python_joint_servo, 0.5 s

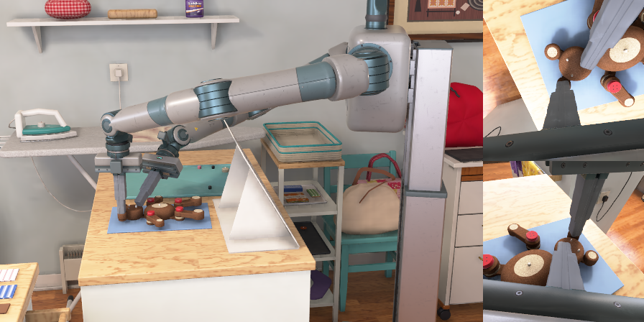R joints 64 -2 -83 54 -88 29 -34, 727 273 53, 25 79 -56, 96 -30 0, 0. L joints 84 30 -104 54 -84 73 -58, 766 328 46, 0 0 -100, -99 -15 0, 0. Torso joints 796. Base. Camera 98 2059 736, 17 -94 -29, -98 -17 -1
right.servo_j([1.114, -0.037, -1.446, 0.946, -1.540, 0.509, -0.594])
right.gripper.move(0.000)
left.servo_j([1.464, 0.523, -1.817, 0.940, -1.472, 1.272, -1.005])
left.gripper.move(0.000)
torso.move(0.796)
base.move(0.000, 0.000, 0.000)

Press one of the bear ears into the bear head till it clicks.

right.servo_j([1.114, -0.044, -1.448, 0.932, -1.537, 0.517, -0.599])
left.servo_j([1.473, 0.528, -1.815, 0.950, -1.468, 1.283, -1.002])
torso.move(0.794)
